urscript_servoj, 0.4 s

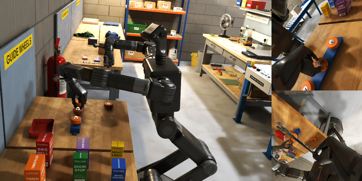R joints 56 100 -44 105 -30 86 -82, 337 -333 225, -1 100 0, 0 0 -100, 0, tips 16 39 123, 17 50 125, 6 45 63, -10 43 56, -22 42 51. L joints 106 2 -108 57 121 -115 -158, 489 54 81, 0 -1 -100, 85 -53 0, 12, tips 15 -28 124, 15 -65 125, 6 -44 74, -10 -41 66, -21 -39 60. Torso joints 214. Base. Camera 372 1543 782, -12 -92 -36, -99 10 10
servoj([0.9766, 1.7489, -0.7610, 1.8384, -0.5186, 1.5023, -1.4340]) # right
rq_move(255) # right
set_thumb([0.016, 0.039, 0.123]) # right
set_index([0.017, 0.050, 0.125]) # right
set_middle([0.006, 0.045, 0.063]) # right
set_ring([-0.010, 0.043, 0.056]) # right
set_little([-0.022, 0.042, 0.051]) # right
servoj([1.8586, 0.0329, -1.8769, 0.9903, 2.1168, -2.0151, -2.7541]) # left
rq_move(224) # left
set_thumb([0.015, -0.028, 0.124]) # left
set_index([0.015, -0.065, 0.125]) # left
set_middle([0.006, -0.044, 0.074]) # left
set_ring([-0.010, -0.041, 0.066]) # left
set_little([-0.021, -0.039, 0.060]) # left
set_torso([0.214])
set_base([0.000, 0.000, 0.0000])

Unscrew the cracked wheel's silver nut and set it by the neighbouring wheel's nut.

servoj([0.9765, 1.7488, -0.7613, 1.8386, -0.5190, 1.5011, -1.4351]) # right
set_thumb([0.019, 0.070, 0.108]) # right
set_index([0.023, 0.020, 0.108]) # right
set_middle([0.006, 0.044, 0.063]) # right
set_ring([-0.010, 0.042, 0.056]) # right
servoj([1.8705, 0.0210, -1.8972, 1.0020, 2.0935, -2.0191, -2.8210]) # left
rq_move(226) # left
set_thumb([0.014, -0.027, 0.124]) # left
set_ring([-0.010, -0.041, 0.065]) # left
set_little([-0.021, -0.039, 0.059]) # left
set_base([0.000, 0.000, 0.0001])
